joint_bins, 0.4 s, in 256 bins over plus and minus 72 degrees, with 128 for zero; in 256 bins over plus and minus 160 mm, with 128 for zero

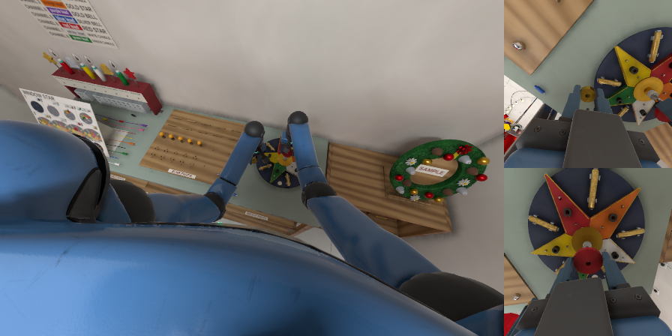R joints -20 35 59 0 -94 20, 603 -29 121, -1 -1 -100, 0 -100 1, 52. L joints -12 13 93 0 -107 50, 506 123 126, 0 0 -100, 61 -79 0, 29. Torso joints 775. Base. Camera 93 18 881, 43 12 -89, 27 -96 0

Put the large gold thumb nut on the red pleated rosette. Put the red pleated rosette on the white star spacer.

128 131 123 128 130 128 115 128 129 126 128 129 128 0 128 128 128 128
